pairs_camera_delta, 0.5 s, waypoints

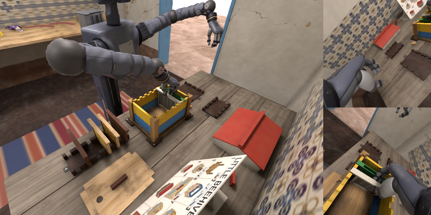R 34 -71 797, -4 75 66, 74 -42 53, 12, tips 15 33 124, 24 59 125, 6 60 124, -10 43 56, -22 41 51. L 331 -422 983, -4 74 67, -47 -60 64, 21, tips 15 -29 124, 23 -65 125, 7 -65 125, -10 -40 66, -21 -39 59. Base. Camera 635, 4 -74 -67

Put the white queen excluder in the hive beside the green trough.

R: position x=+0 y=+1 z=+1 rotation rx=+0.1 ry=-0.3 rz=-0.1 grip=+4 thumb thumb_x=+0 thumb_y=-3 thumb_z=+0 index index_x=+0 index_y=+2 index_z=+0 middle middle_x=+0 middle_y=+3 middle_z=+0 ring ring_x=+0 ring_y=-1 ring_z=+0 little little_x=+0 little_y=+0 little_z=+0 | L: position x=+0 y=+0 z=+0 thumb thumb_x=+0 thumb_y=+0 thumb_z=+0 index index_x=+0 index_y=+0 index_z=+0 middle middle_x=+0 middle_y=+0 middle_z=+0 ring ring_x=+0 ring_y=+0 ring_z=+0 little little_x=+0 little_y=+0 little_z=+0 | base forward=+0 left=+0 turn_left=+0.0
